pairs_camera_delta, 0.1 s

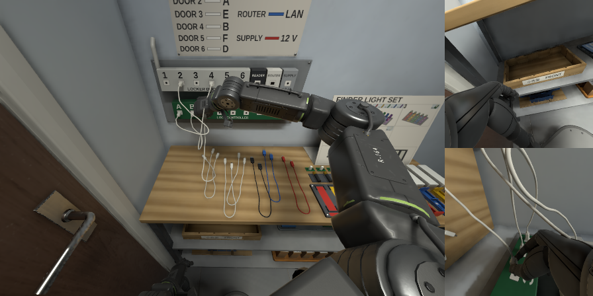R -69 -127 601, 1 8 100, -100 -1 1, 2, tips 12 29 105, 13 49 106, 5 38 53, -8 36 47, -19 35 42. L -103 443 506, 39 76 53, 28 45 -85, 81, tips 13 10 103, 18 -89 104, 3 -90 105, -11 -90 102, -24 -88 86. Base. Head -24 40. Camera 1326, 0 -76 -64

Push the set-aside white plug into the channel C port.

R: position x=+0 y=-1 z=+1 grip=-1 thumb thumb_x=+2 thumb_y=+12 thumb_z=-4 index index_x=+3 index_y=-13 index_z=-5 middle middle_x=+0 middle_y=+0 middle_z=+0 ring ring_x=+0 ring_y=+0 ring_z=+0 little little_x=+0 little_y=+0 little_z=+1 | L: position x=+0 y=+0 z=+0 rotation rx=-0.1 ry=+0.0 rz=+0.0 | base forward=+0 left=+0 turn_left=+0.0 | head pan=+0.1 tilt=+0.0
